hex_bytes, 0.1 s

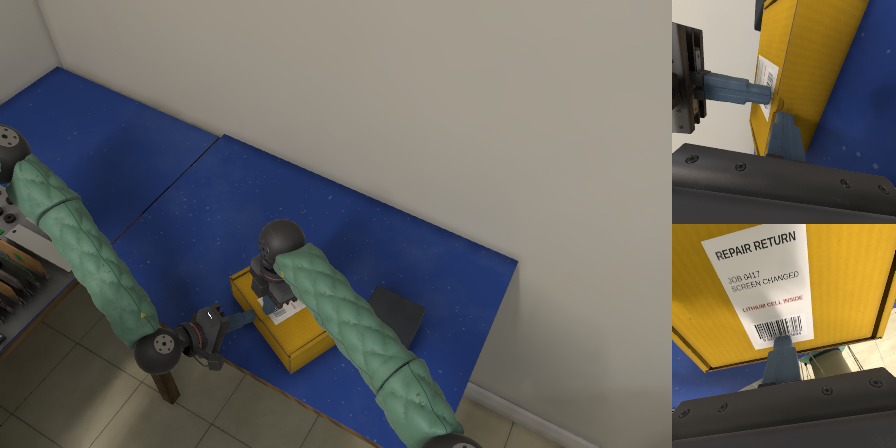R -95 1067 616, -16 98 -12, 60 0 -80, 0. L -140 1089 605, 75 34 57, -27 94 -21, 0. Base. Camera 1154, 4 78 62, 100 -5 0

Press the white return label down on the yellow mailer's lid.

800800800800800800FFB800800800800800800FFF800800800
